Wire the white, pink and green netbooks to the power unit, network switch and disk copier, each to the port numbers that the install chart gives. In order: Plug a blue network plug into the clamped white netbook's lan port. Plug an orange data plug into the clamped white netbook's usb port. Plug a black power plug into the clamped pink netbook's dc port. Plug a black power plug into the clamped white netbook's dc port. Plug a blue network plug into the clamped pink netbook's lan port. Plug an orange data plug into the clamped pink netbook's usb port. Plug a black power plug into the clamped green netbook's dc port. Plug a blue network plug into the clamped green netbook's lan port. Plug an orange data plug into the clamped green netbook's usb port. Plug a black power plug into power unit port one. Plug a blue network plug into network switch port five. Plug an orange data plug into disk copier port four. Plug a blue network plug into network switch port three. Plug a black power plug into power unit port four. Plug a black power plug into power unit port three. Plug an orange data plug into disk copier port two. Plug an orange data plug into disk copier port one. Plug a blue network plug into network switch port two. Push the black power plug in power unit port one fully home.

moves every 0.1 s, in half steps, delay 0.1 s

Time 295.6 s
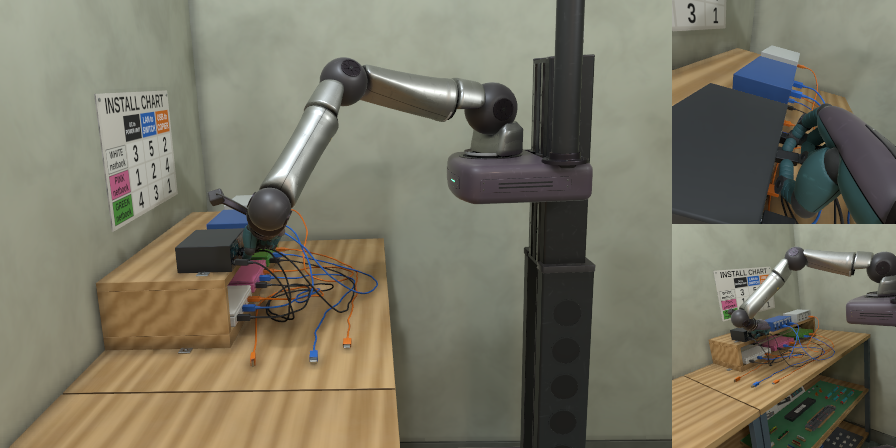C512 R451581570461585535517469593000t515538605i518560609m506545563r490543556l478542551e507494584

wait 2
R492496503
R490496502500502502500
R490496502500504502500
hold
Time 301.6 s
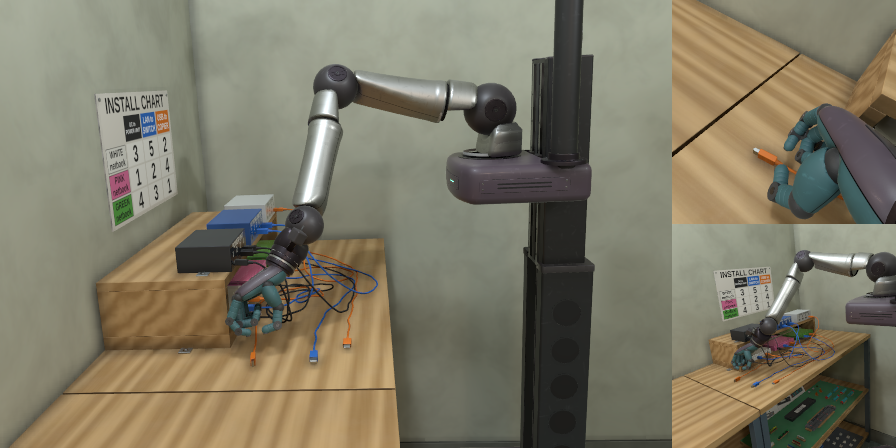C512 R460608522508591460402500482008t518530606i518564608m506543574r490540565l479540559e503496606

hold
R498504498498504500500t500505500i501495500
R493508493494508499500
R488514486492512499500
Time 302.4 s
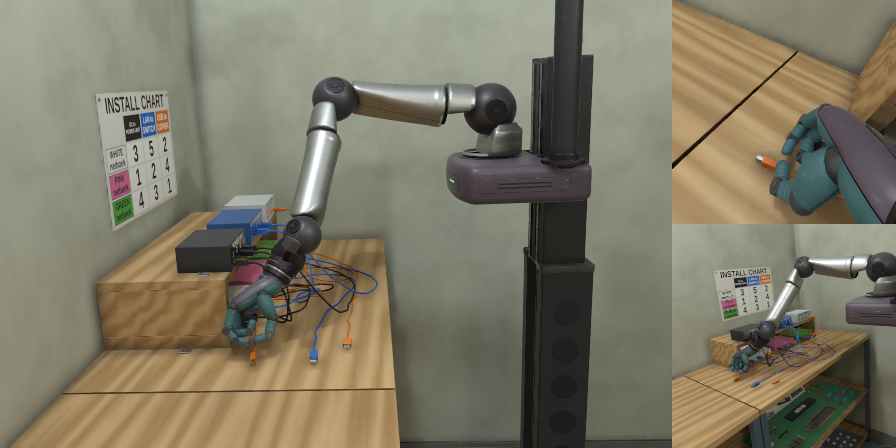C512 R457611519505589455401500489000t518535606i518558608m506543574r490540565l479540559e502504607

R497514496t500500499i500497499
R502512500498502500500t501507496i502492496m500500498r500500498l500500499
R508510501t500501499i500498499m500501500r499500500l500499500
R512506502t501506497i501495497m500501498r500500498l500500499
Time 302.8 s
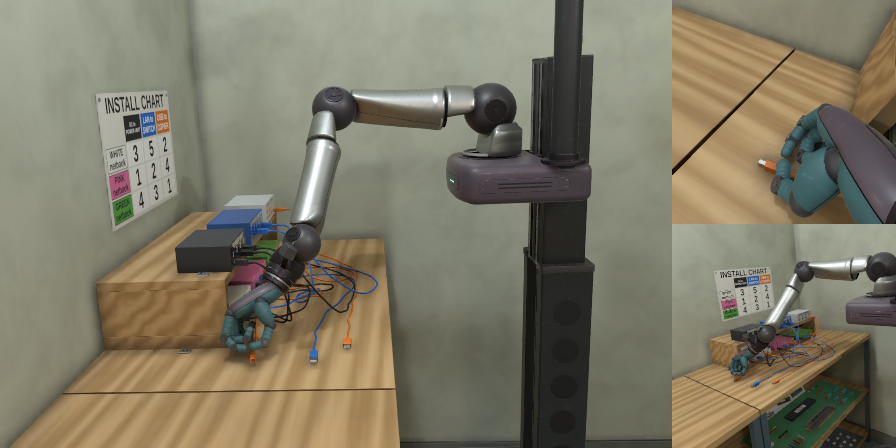C512 R456614518504588452400500492000t518538605i519554607m506543573r490540565l479540559e502508607

R517502503t500498502i499504502m500500502r500500502l500500501
R517500503
R519500503t499498502m500500502
R518504501t499498502
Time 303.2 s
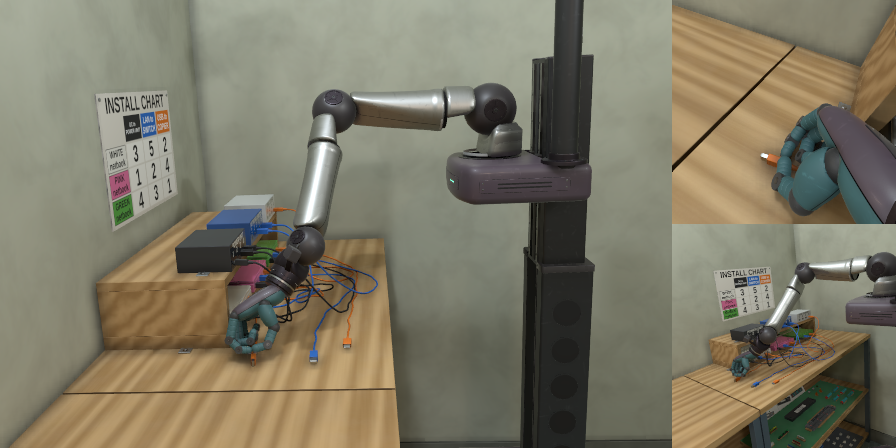C512 R458615518504587452400500493000t518539605i519555607m506543574r490540566l479539559e502510608

R518506501i499501501
R520508501
R519504503i499502503
R514496502i499504504
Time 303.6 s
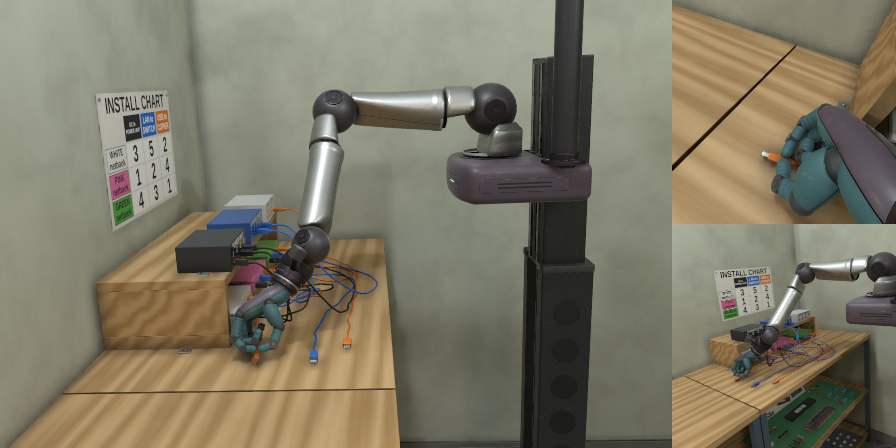C512 R460615518504587452400500493000t517537607i519554605m506544574r490540566l479539559e502510609

R506484501i499502501
R504482501i500500499
hold
Rt500501500
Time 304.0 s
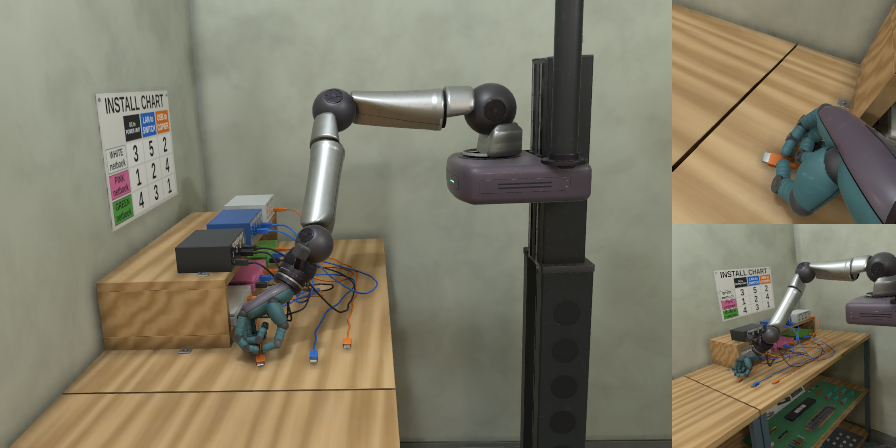C512 R462614518504587452400500493000t517537607i518557608m506544574r490540566l479539559e502509609

hold
hold
Rt500490501i499509500
hold
hold
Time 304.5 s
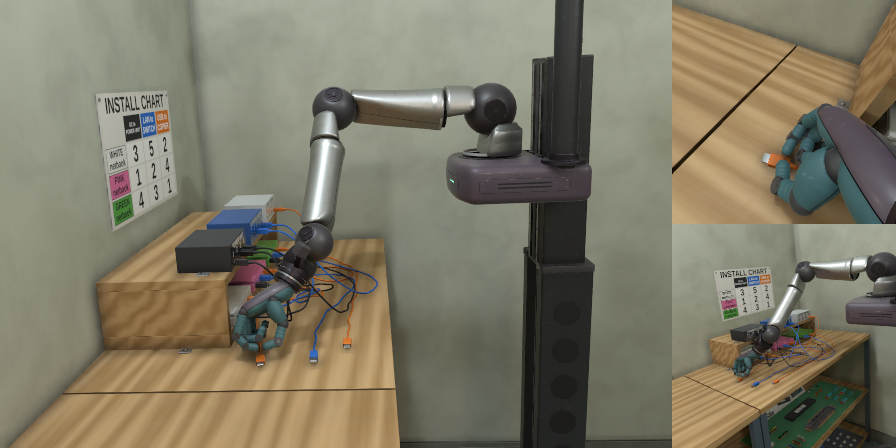C512 R462613518504587452400500492004t517533607i518561608m506544574r490540566l479539559e502508609

Rt500497499
hold
Rt500500499
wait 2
R500500502500498500500
R498504502500492500500
R496510503500490500500
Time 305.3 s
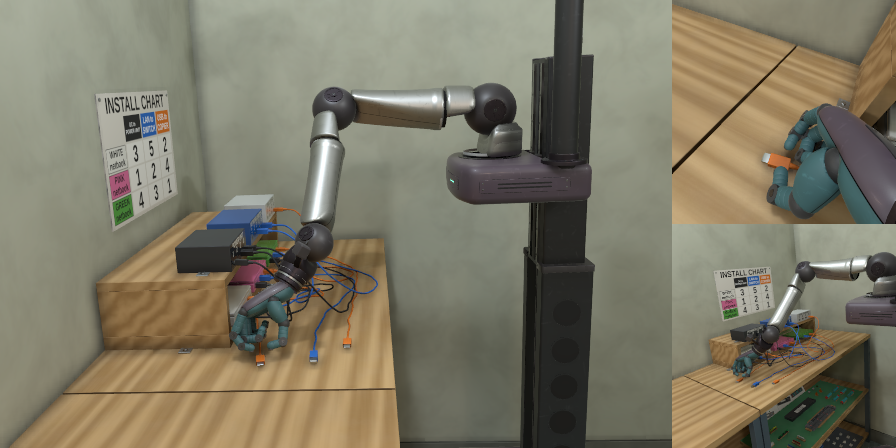C512 R462613518504587452400500492011t517528607i518566608m506544574r490540566l479539559e502508609

R498516502
R498520502500496500500
R502520502
R500516502
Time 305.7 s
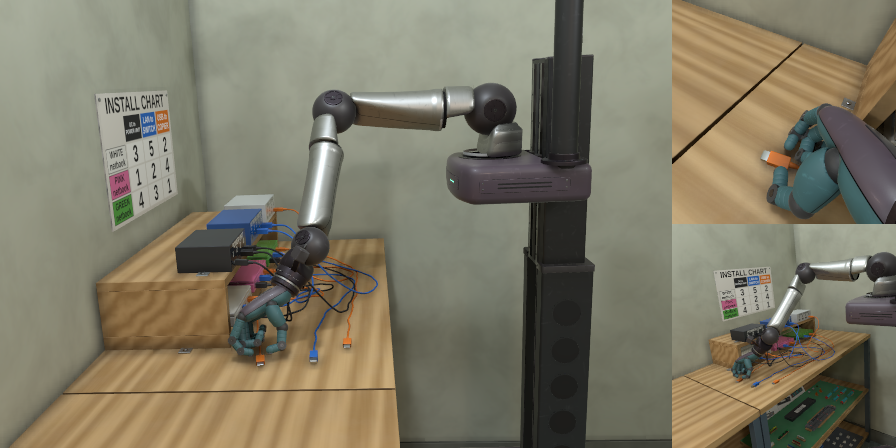C512 R461616518506588452401501488011t517528607i518566608m506544574r490540566l479539559e502510609

R502510502
hold
hold
Rt500505500i500495500
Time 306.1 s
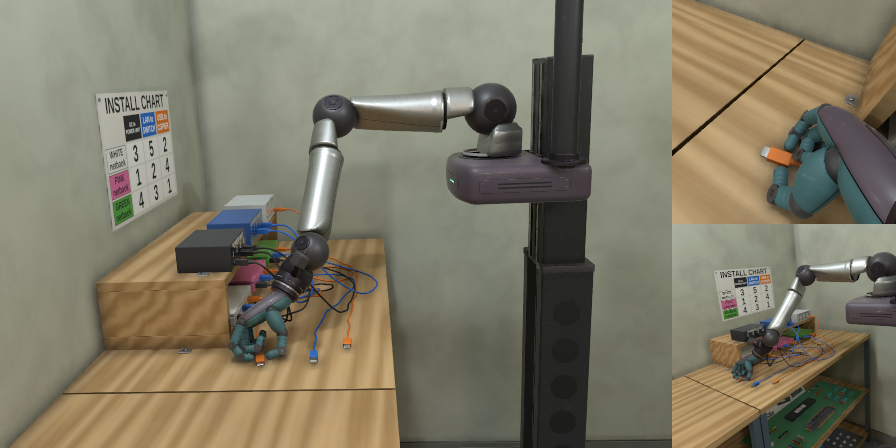C512 R461618518507588452401500487011t517528606i518566608m506544574r490540566l479539559e502512609

hold
hold
Ri501495500
Rt500500499i501497499
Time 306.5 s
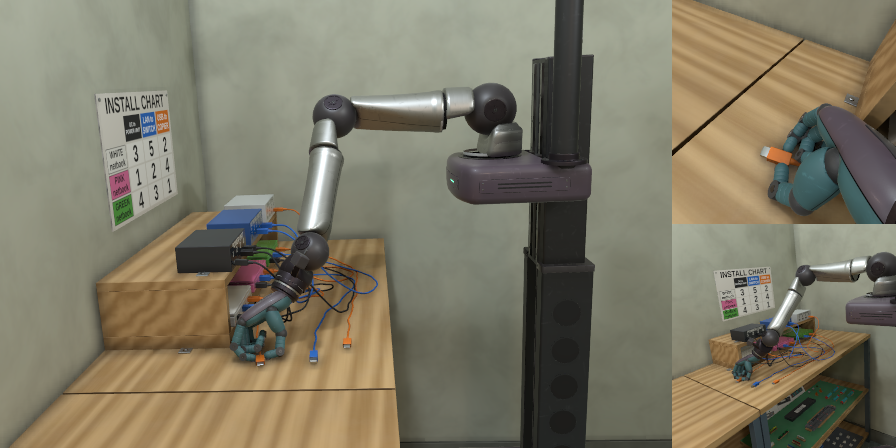C512 R461618518506588452401500487005t518532607i518562608m506544574r490540566l479539559e502512609

Rt501506496i502492496m500500497r500500497l500500498
Rt501513493i502487492l501500497
Rt501510495i502490494m500500497r500500497
Rt500505497i501495497m500500497r500500497l501501497
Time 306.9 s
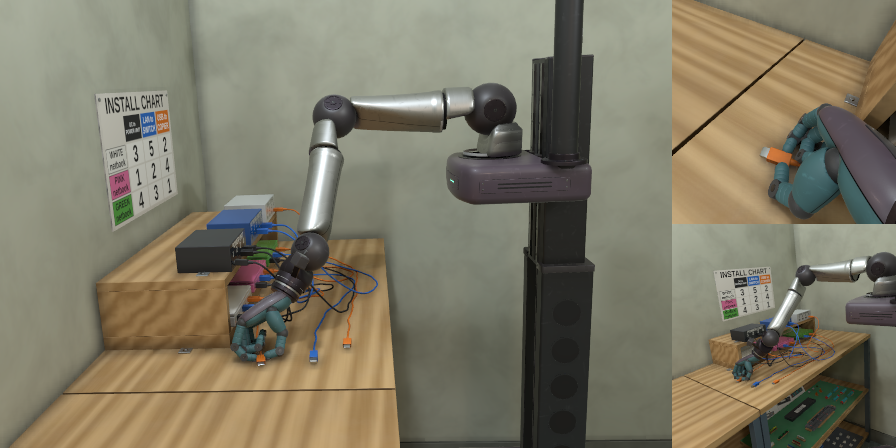C512 R461619518506588452401500487004t518533606i518560607m506544572r490540564l479539557e502512609

Rm500500497r500500497
R502496502t500504498m500500497r500500497l500500498
R502484502i501494497m500500497r500500497l500500498e499496506
R503470504
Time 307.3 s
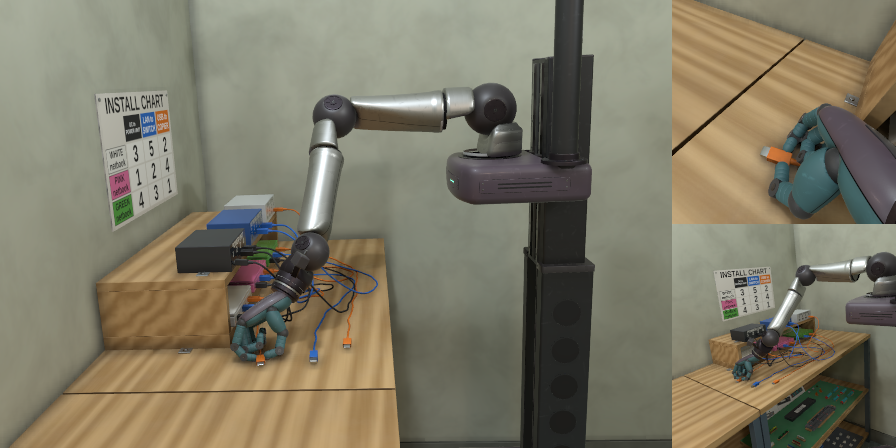C512 R461618518506588452401500487004t518533606i518560607m506544568r490540560l479540555e502512609

R504454510500504500500t500506498i501492497m500500497r500501497l500501498
R509442519500510500500
R518430536500520500500m500500497l500501498
R526418553500530502500t500507497m500501498r499501499
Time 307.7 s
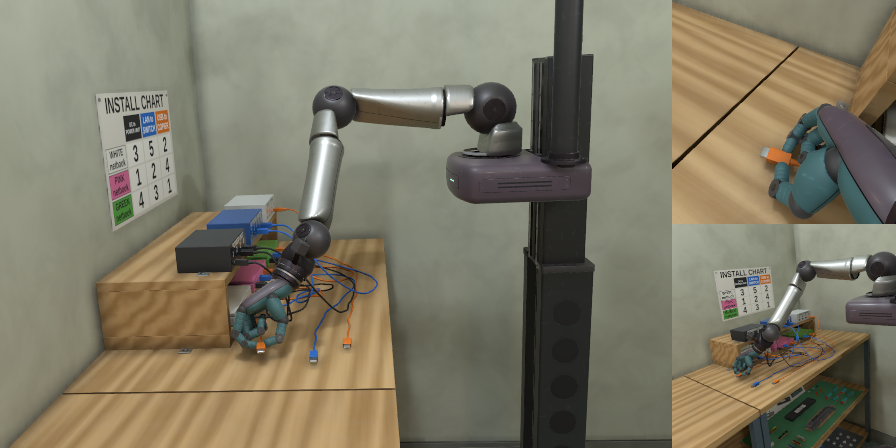C512 R462611520505588452400500491004t518533606i518560608m507544565r491541557l479541552e502507611

R533410568500540500500t501508496i502491495l500501499
R536408577502546500500t501509495i502490494m500501499r499501499
R535414582502548500500t501511494i502488493r500502499
R531422582502548500500t501513493i503486492e524434535
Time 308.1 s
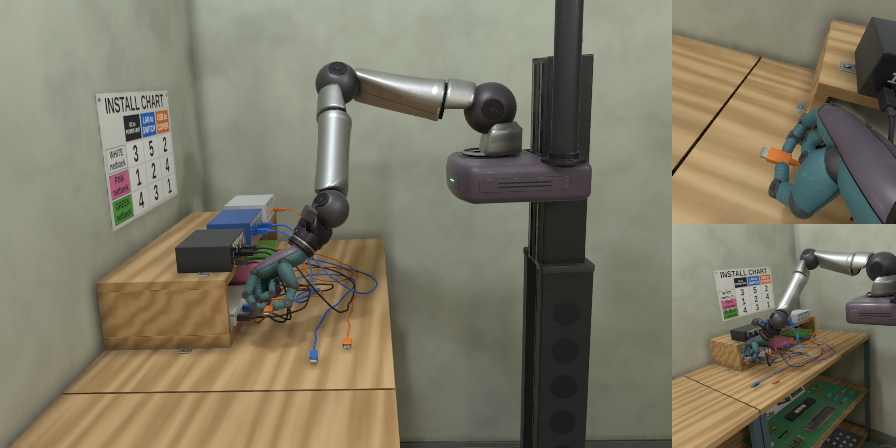C512 R466597531494588452401500514004t518533606i518560608m506545563r490542556l478542551e504494618

R527432583502548500500t501514492i503485491
R525440583502550500500t502517491i504483490
R523446581502550500500
R521452582502550500500
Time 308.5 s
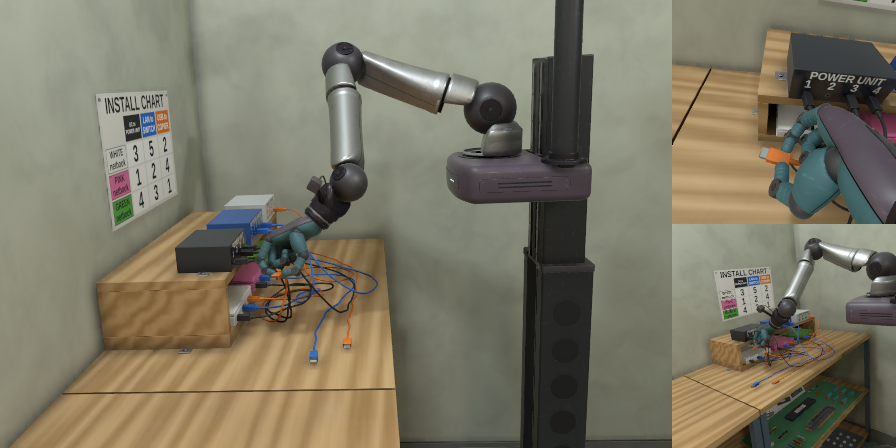C512 R470585545481588457409500541004t518533606i518560608m506545563r490543556l478542551e508484623

R521454582502550500500
R521454582502550500500e521464519
R521454582502550500500e521466521
R519454586502550500500e524466525
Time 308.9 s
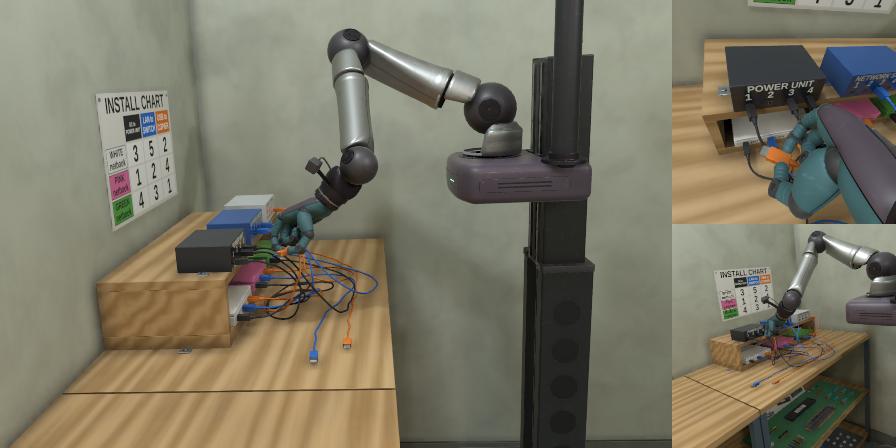C512 R473577558469588465424500565004t519533606i518559608m506545563r490543556l478542551e512476626

R517458597502550500500e529464530
R517462609502548500500e534464539
R513472621502544500500e539468553
R510484632502538500500
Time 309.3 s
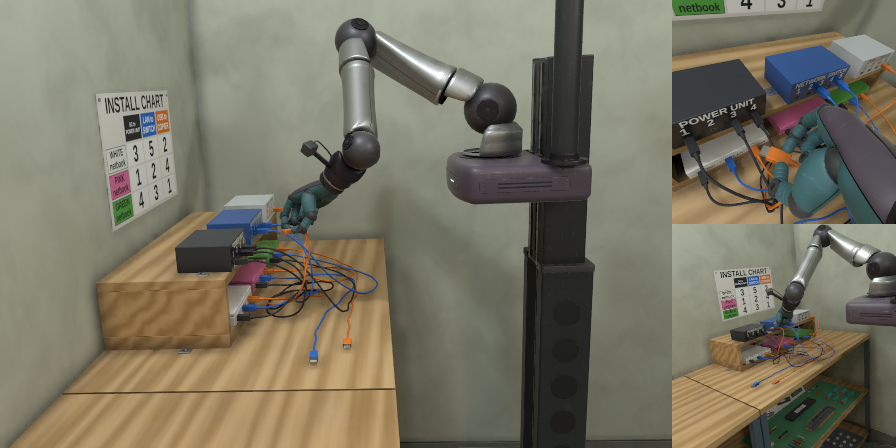C512 R475571575461589475445499584004t519533606i518559608m506545563r490543556l478542551e517470631

R507494639500534500500t500513493i503486492
R506498641500530500500t500509496i502491495m500500499r500500499l500500499
R508500640502528500500t500508496e555480568
R506500641502526500500e557484566
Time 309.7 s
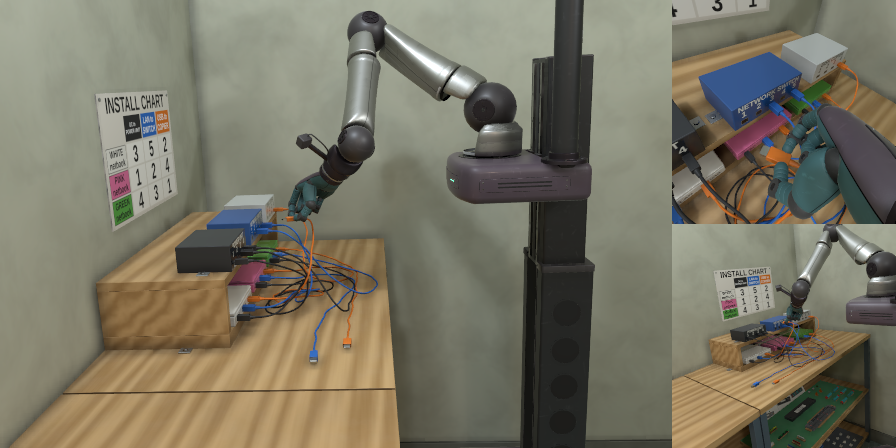C512 R476570598457589484463499593004t519533606i518559608m506545562r490543555l478542550e525465642

R506500641502526500500m500500501e558486562
R506500641502528500500e557486556
R505500639502528502500
R505500639502528502500
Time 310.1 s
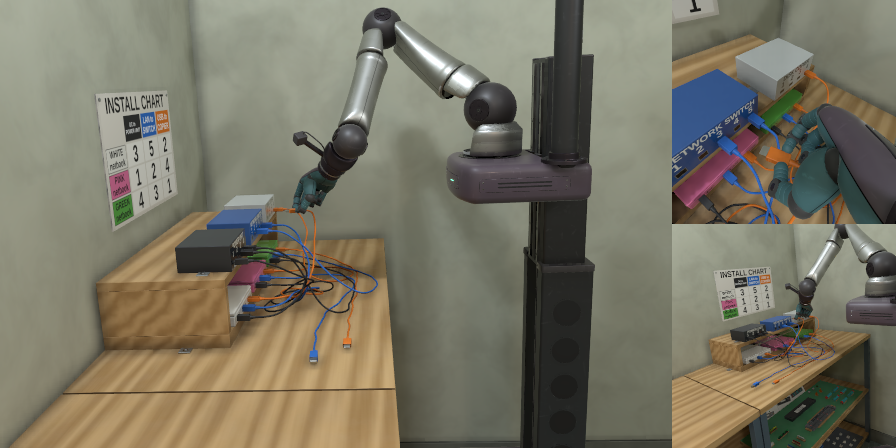C512 R476570622455589491478498597004t519533606i518559608m506545563r490543555l478542550e534463653

R505500639500526502500
R503502639500526500500e551496541
R500506632500526500500e540504538
R492512619502524500500e525516533
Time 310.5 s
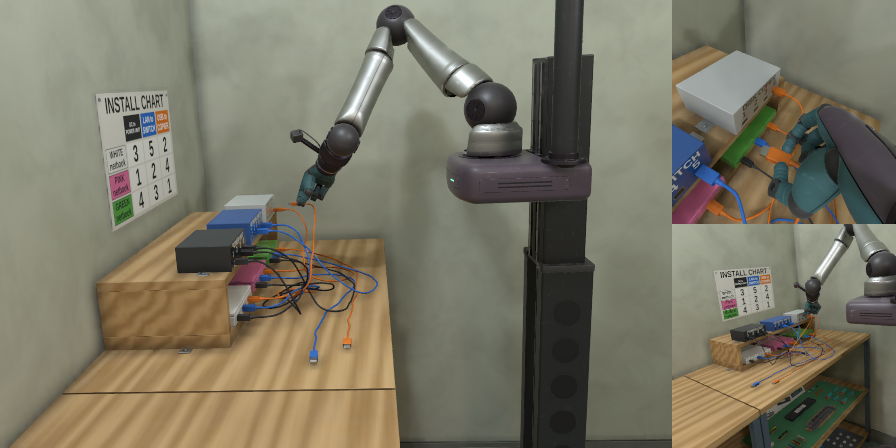C512 R476570646454589499493498600004t519533606i518559608m506545563r490543555l478542550e544461660

R480522592502520500500
R468532566502516500500
R460538543500512500500
R462540528
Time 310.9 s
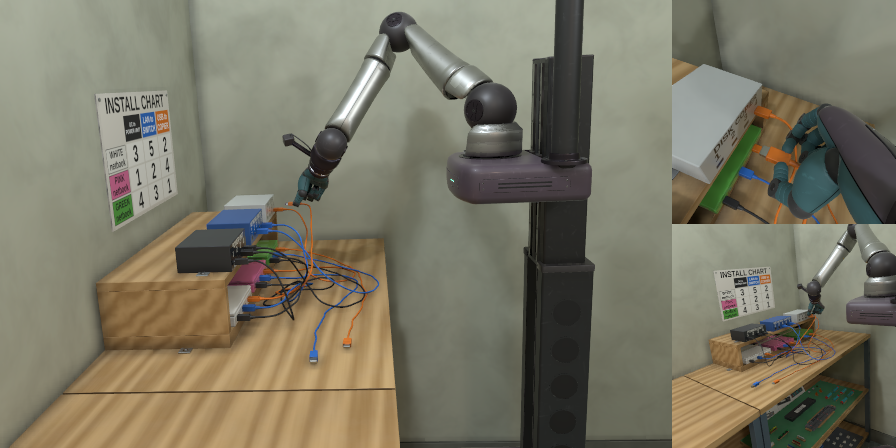C512 R472574661454589504505497600004t519533606i518559608m506545563r490543555l478542550e546464665

R468534517
R477526508
R486516502
hold
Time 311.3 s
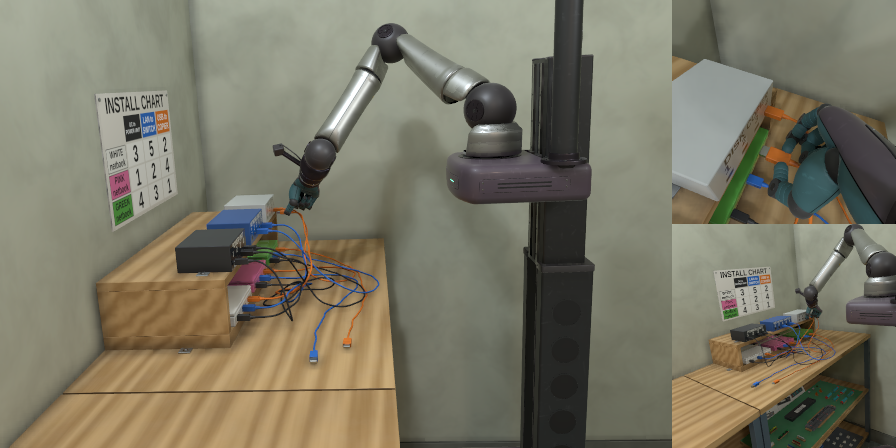C512 R467580665454589505507498600004t519533606i518559608m506545563r490543555l478542550e541471666

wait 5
R504498497
hold
hold
hold
